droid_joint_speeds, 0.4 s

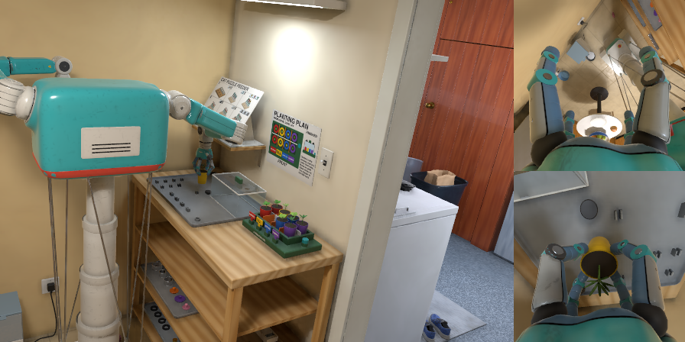R joints 0 68 -12 88 68 -79 -32, 331 -580 99, -1 0 -100, 82 57 0, 47, tips 0 -30 123, 29 0 123, 0 30 123, -31 0 123. L joints 92 34 -71 97 -83 92 -8, 416 51 365, 0 0 -100, 0 -100 0, 126, tips 0 73 123, 73 0 123, 0 -73 123, -73 0 123. Torso joints 668. Base. Camera -1593 418 872, 78 -54 -32, -53 -84 12

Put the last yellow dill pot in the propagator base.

[-0.93, 0.44, 0.84, 0.73, 0.40, -0.07, 0.77, 0.75, 0.000, 0.000, 0.000, 0.000, 0.000, 0.002, 0.000, 0.000, 0.000, 0.000, 0.000, 0.000, 0.00, 0.00, 0.00, 0.00, 0.00, 0.00, 0.00, 0.00, 0.000, 0.000, 0.000, 0.000, 0.000, 0.000, 0.000, 0.000, 0.000, 0.000, 0.000, 0.000, 0.000, 0.000, 0.000, 0.000]
